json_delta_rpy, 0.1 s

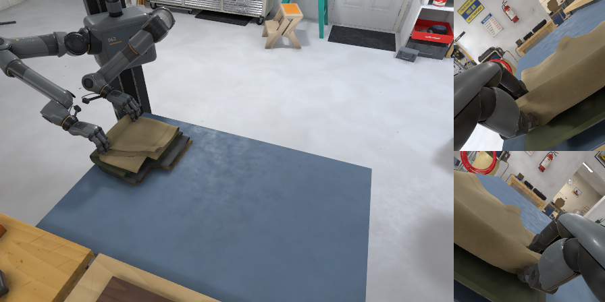R 558 -304 872, 34 24 -91, 75 51 42, 5, tips 16 34 123, 24 54 126, 6 56 127, -13 58 124. L 442 -145 872, 35 24 -91, -75 -50 -42, 5, tips 14 -39 123, 24 -58 126, 6 -62 126, -14 -58 123. Base. Camera 1557 -397 1701, -59 40 -70, 56 83 0

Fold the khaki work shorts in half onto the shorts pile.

{"right": {"position": {"x": -0.1, "y": -0.2, "z": 1.0}, "grip": 0.99, "thumb": {"thumb_x": 0.1, "thumb_y": -13.9, "thumb_z": -2.7}, "index": {"index_x": 1.4, "index_y": 12.6, "index_z": -3.1}, "middle": {"middle_x": 0.0, "middle_y": 6.9, "middle_z": -1.3}, "ring": {"ring_x": -1.2, "ring_y": 7.1, "ring_z": -1.7}}, "left": {"position": {"x": 0.0, "y": 0.0, "z": 1.5}, "grip": 0.99, "thumb": {"thumb_x": 0.9, "thumb_y": 13.8, "thumb_z": -2.9}, "index": {"index_x": 0.8, "index_y": -10.4, "index_z": -2.5}, "middle": {"middle_x": 0.0, "middle_y": -11.9, "middle_z": -2.3}, "ring": {"ring_x": -1.1, "ring_y": -7.9, "ring_z": -1.9}}}
